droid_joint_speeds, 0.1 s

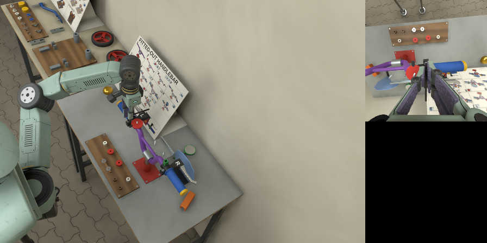R joints -72 109 63 96 67 113 152, 648 161 256, 0 1 -100, 8 100 1, 4. Torso joints 598. Base. Camera 250 -551 1263, 44 45 -78, 82 -56 14

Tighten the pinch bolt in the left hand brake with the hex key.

[-0.01, 0.02, -0.01, -0.03, -0.03, -0.01, -0.10, 1.00, 0.000, 0.000, 0.000, 0.00]
